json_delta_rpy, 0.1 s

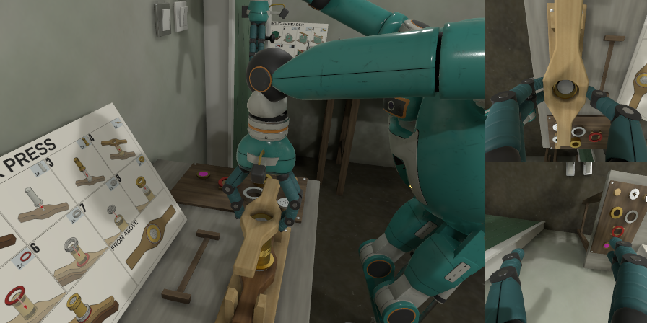R 524 -174 295, 0 0 -100, 0 100 0, 126, tips 0 -75 146, 12 74 147, -12 74 147. L 502 386 132, 1 0 -100, 98 -21 1, 55, tips 0 36 145, 12 -36 147, -12 -35 146. Camera 518 863 473, 3 -89 -45, -100 -5 2

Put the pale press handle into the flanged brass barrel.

{"left": {"position": {"x": 0.0, "y": -0.2, "z": -10.1}, "grip": 0.31}}
